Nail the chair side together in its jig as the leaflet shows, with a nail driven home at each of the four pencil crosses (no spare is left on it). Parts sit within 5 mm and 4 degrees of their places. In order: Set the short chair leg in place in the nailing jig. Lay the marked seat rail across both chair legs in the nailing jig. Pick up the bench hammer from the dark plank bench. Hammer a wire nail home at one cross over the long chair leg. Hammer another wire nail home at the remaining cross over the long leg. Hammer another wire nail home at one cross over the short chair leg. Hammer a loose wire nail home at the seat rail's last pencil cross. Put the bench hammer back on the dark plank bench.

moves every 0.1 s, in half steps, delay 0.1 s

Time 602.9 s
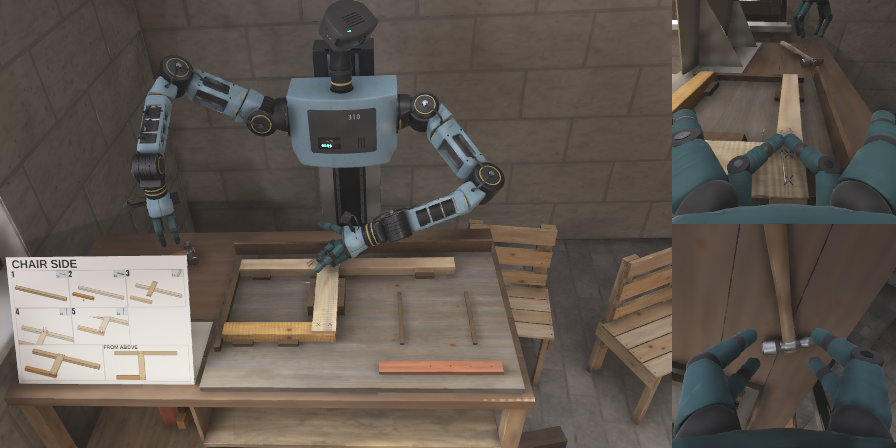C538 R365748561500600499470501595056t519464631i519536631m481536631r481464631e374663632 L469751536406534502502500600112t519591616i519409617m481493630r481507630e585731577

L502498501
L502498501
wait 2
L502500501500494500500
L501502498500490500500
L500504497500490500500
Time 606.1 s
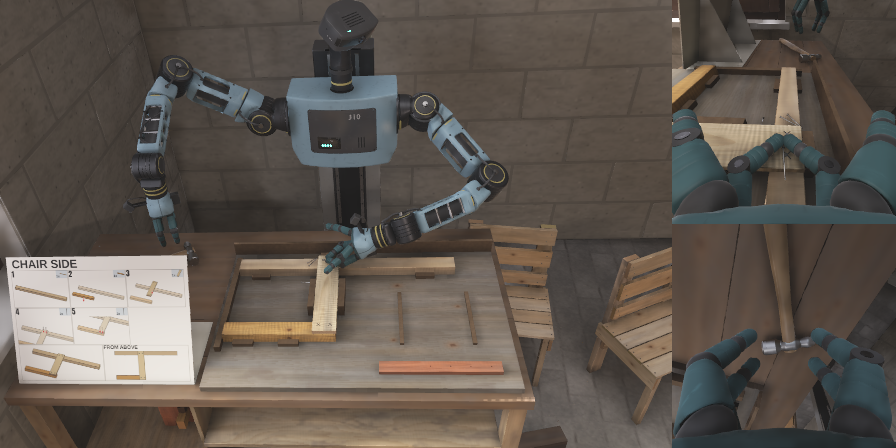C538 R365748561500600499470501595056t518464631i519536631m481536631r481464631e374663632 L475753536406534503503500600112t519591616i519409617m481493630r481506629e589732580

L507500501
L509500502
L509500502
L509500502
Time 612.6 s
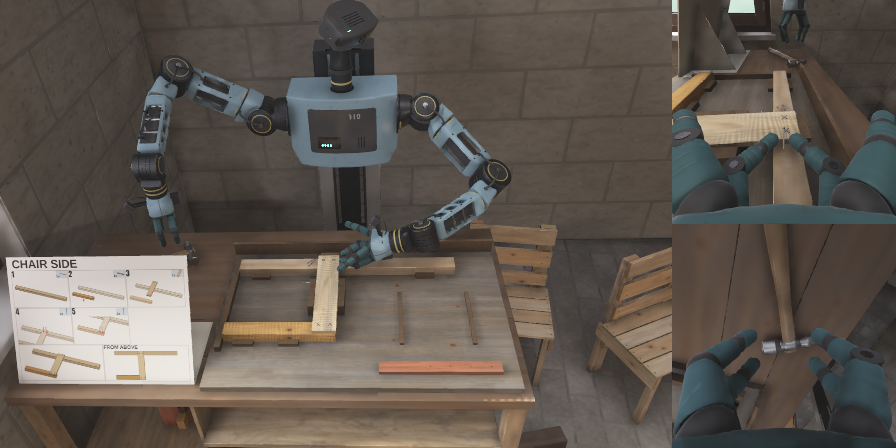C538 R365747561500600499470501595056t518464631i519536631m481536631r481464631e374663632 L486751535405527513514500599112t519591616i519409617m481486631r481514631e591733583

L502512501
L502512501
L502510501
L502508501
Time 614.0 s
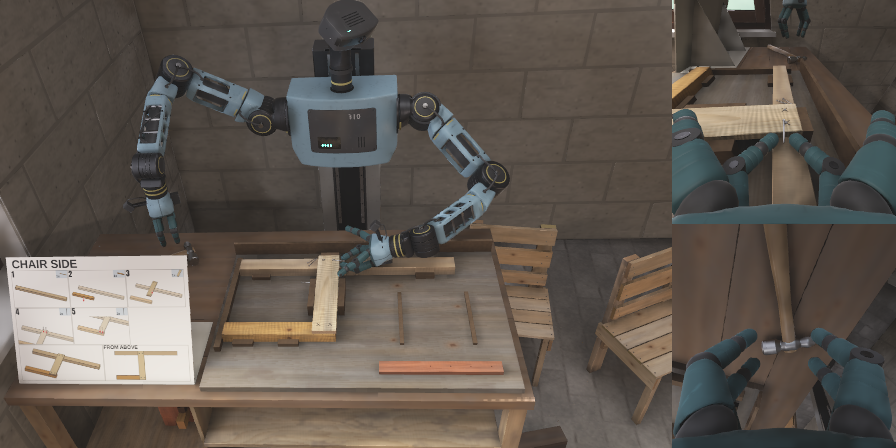C538 R365748561500600499470501595056t518464631i519536631m481536631r481464631e374663632 L486755535405527513514500599112t519591616i519409617m481486631r481514631e591735584

Lr500495500
hold
hold
hold
hold
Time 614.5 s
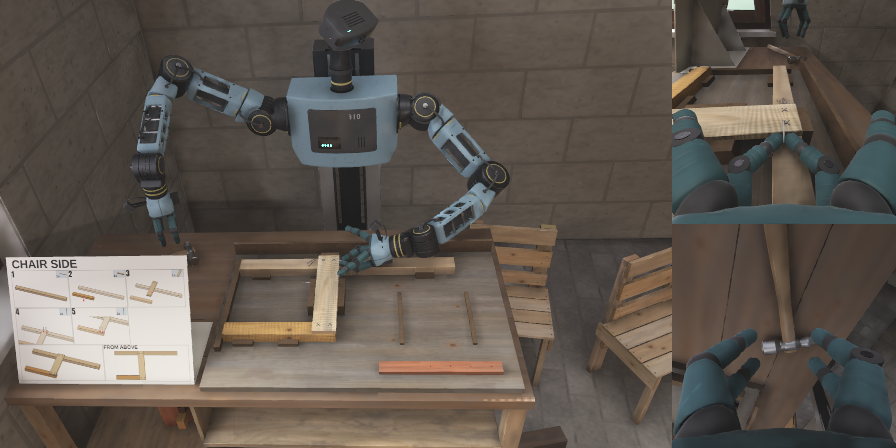C538 R365748561500600499470501595056t519464631i519536631m481536631r481464631e374663632 L486755535405527513514500599112t519591616i519409617m481492631r481509631e591735584

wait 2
L502498501500498500500
L503498500
L504498501500496500500
L507498501500496503500
L509498502500494503500
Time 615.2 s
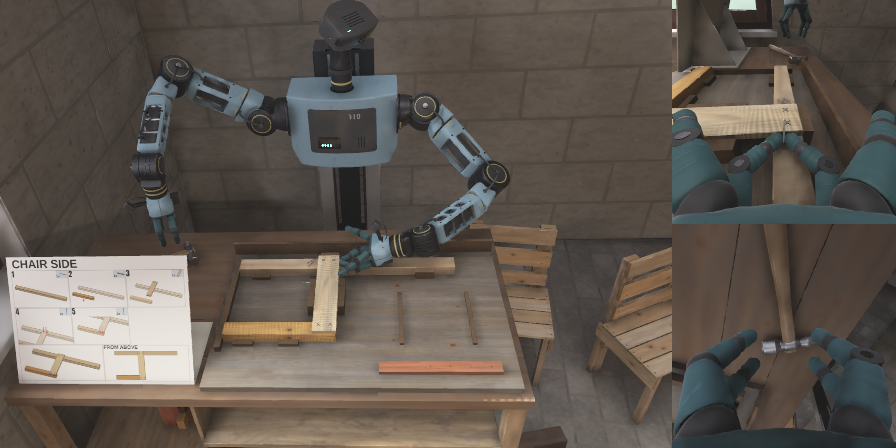C538 R365748561500600499470501595056t518464631i519536631m481536631r481464631e374663632 L486755535405527512513500599112t519591616i519409617m481492631r481509631e591735584

L511500502499496504500
L511500502500496506500
L511502502500496506500
L511502502
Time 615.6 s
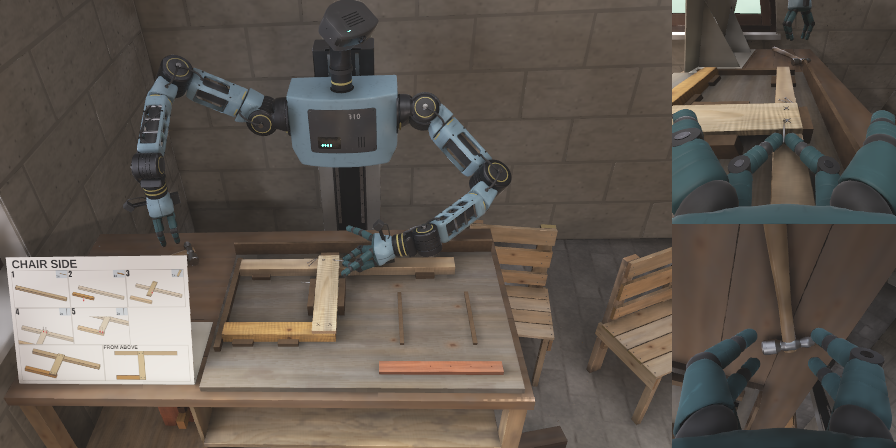C538 R365747561500600499470501595056t519464631i519536631m481536631r481464631e374663632 L487755535404525509510500600112t519591616i519409617m481492631r481509631e593735586

L510502503500496503500
L509502505500496503500
L507502504500496503500e501516514
L506502502500496506500e497520516
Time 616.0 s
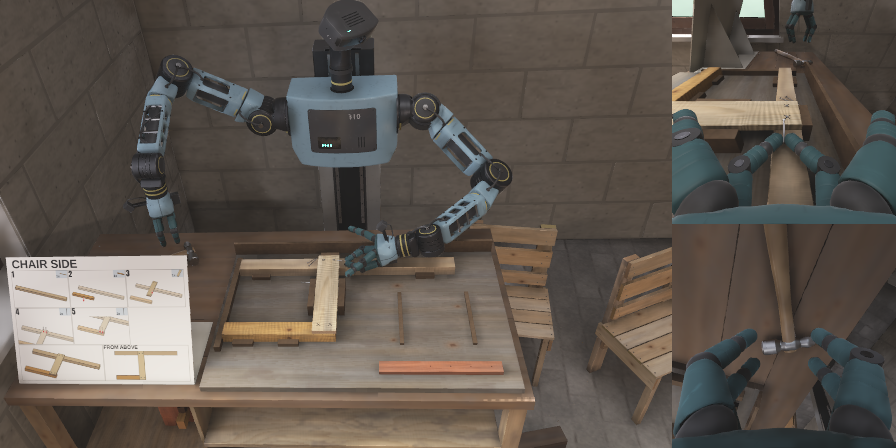C538 R365748561500600499470501595056t519464631i519536631m481536631r481464631e374663632 L489755535403523507507500600112t519591616i519409617m481492631r481509631e594736588

hold
L503502503500498503500
hold
hold
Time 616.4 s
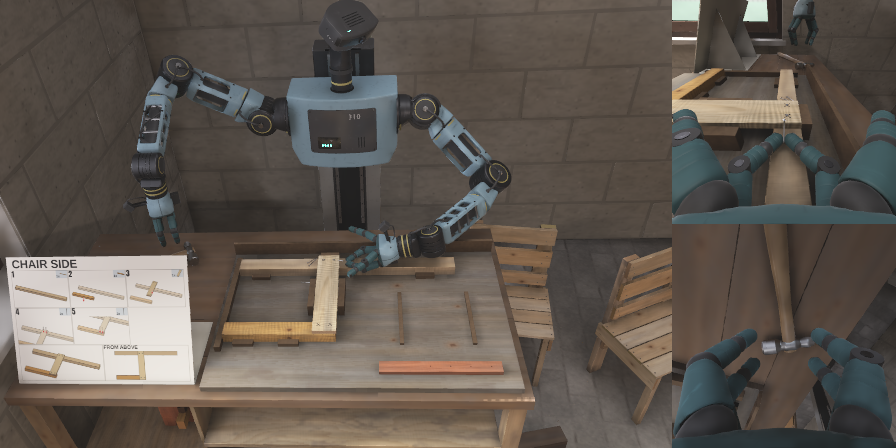C538 R365747561500600499470501595056t518464631i519536631m481536631r481464631e374663632 L490755535402521505505500600112t519591616i519409617m481492631r481509631e594738590

hold
Lm500493500r500507500
Lm500494499r500507499
Lm500493500r500507500
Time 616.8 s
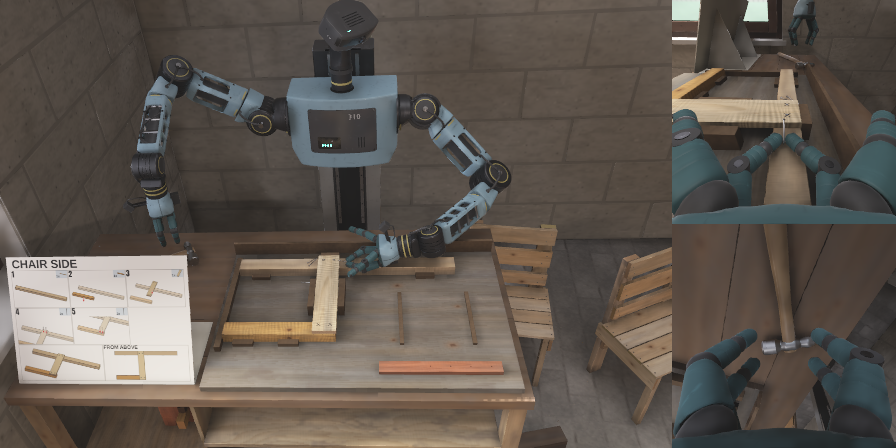C538 R365747561500600499470501595056t519464631i519536631m481536631r481464631e374663632 L490756535402521505505500600112t519591616i519409617m481488631r481512631e594738590

L502498501m500498500r500502500
Lm500500501r500499501
Lm500502500
Lm500501500
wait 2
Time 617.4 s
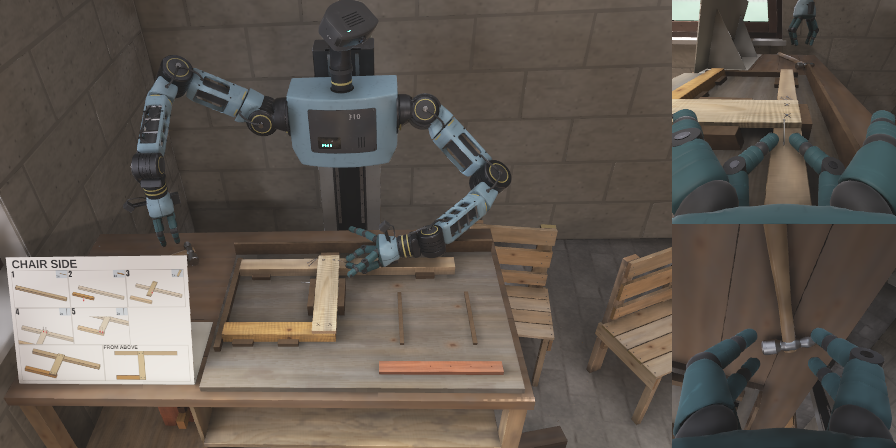C538 R365747561500600499470501595056t519464631i519536631m481536631r481464631e374663632 L490756535402521505505500600112t519591616i519409617m481487631r481513632e594738590

R500510503500496500500 L502496501r500500499
R500526503500492500500 L502492501
R499552507500488500500 L500480503
R498572509500484500500e486528483 L500466503500498497500
R499582507500484500500e484534479 L500442503499498492500
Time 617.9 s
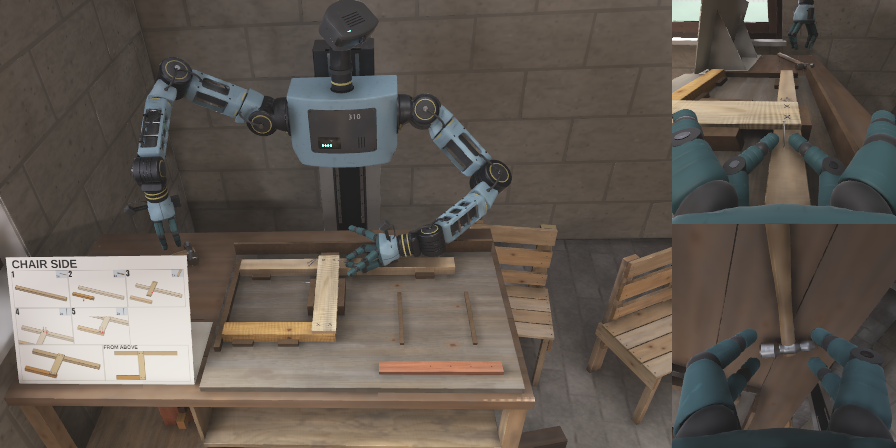C538 R364754562500600500465500594056t518464631i519536631m481536631r481464631e372666631 L490754535402521505505500600112t519591616i519409617m481487631r481513631e595737590

R499580504e485536474 L502422501499496489500
R500566503500494500500 L502408501499496486500
R500550503 L502404501499496483500
R500532503 L503422503499496486500
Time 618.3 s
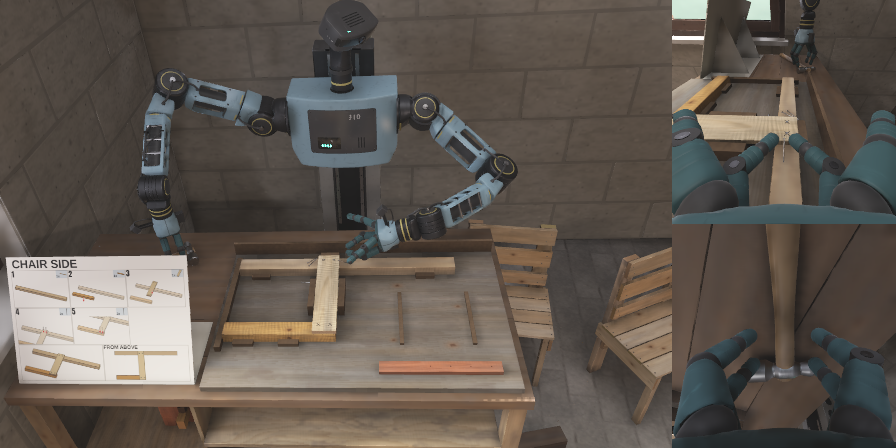C538 R364767562500600500459500591055t519464631i519536631m481536631r481464631e370672627 L490740535404528502502500600112t519591616i519409617m481487631r481513631e598728586

R500518503 L502444504499498492500
R502506501 L503470503
hold
Rt500499500 L500496500500500500500
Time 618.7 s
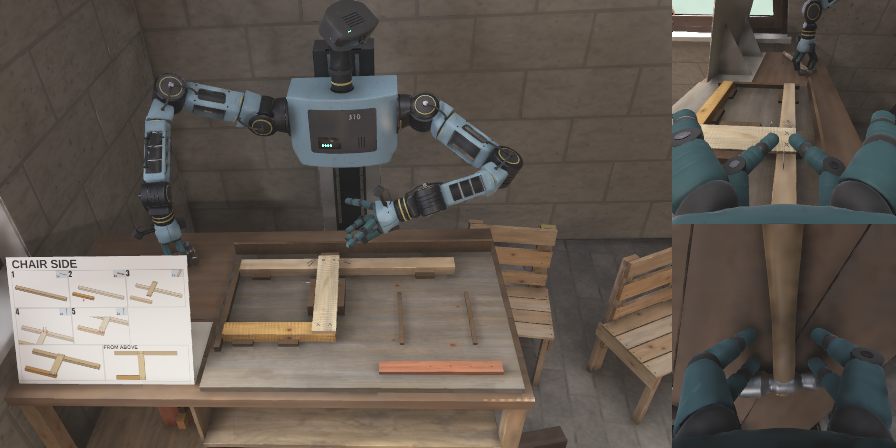C538 R364770562500600500459500591056t518464631i519536631m481536631r481464631e369673626 L490731535406534501501500600112t519591616i519409617m481487631r481513631e599724584

L499500502
hold
Rt500505500i500495500m500495500r500505500
R503500503
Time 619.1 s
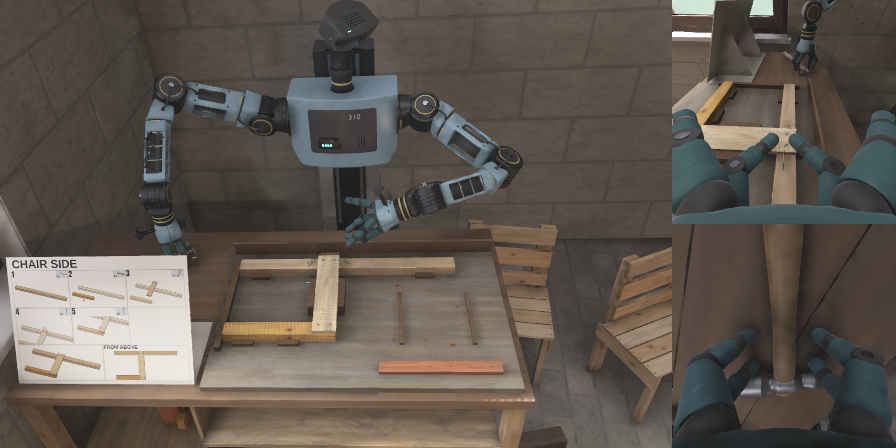C538 R364770562500600500459500591056t518464631i519536631m481536631r481464631e369674626 L490731535406534501501500600112t519591616i519409617m481487631r481513631e599724584

R503498503
R503494503t500505500i500495500m500495500r500505500
R503490503t500505500i500495500m500495500r500505500
R503490503t500505500i500495500m500495500r500505500
